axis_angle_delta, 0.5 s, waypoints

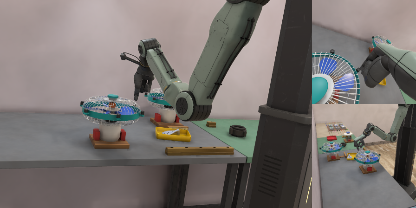R 623 -191 194, 8 6 -99, 58 -82 0, 0, tips 27 53 96, 23 58 149, 7 52 90, -14 48 80. Base. Camera -369 885 466, 62 -76 -20, -75 -65 12

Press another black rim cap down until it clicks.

position: 0.2 0.4 -3.0; thumb: 0.0 0.0 0.0; index: 0.0 0.0 0.0; middle: 0.0 0.0 0.0; ring: 0.0 0.0 0.0
base: 0.0 0.0 0.0
